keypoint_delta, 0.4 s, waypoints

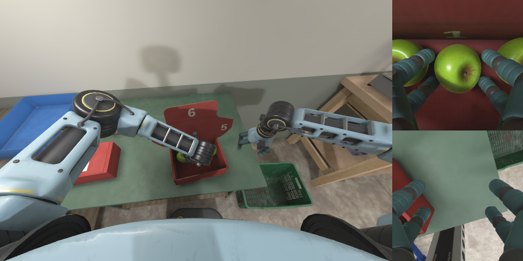R 235 507 268, -2 100 8, 96 4 -28, 70, tips 18 -43 131, 19 43 131, -19 43 131, -19 -43 131. L 2 593 273, -10 91 39, 97 0 23, 51, tips 19 34 131, 19 -33 131, -19 -30 130, -19 34 131. Base. Head 0 55. Camera 640, 0 82 57, 100 0 0

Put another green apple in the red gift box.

R500500500495500501504500499t500499500m500500500r500500500 L479432468487510485479497484t500501500i500499500m500497501r500500500 B500500500
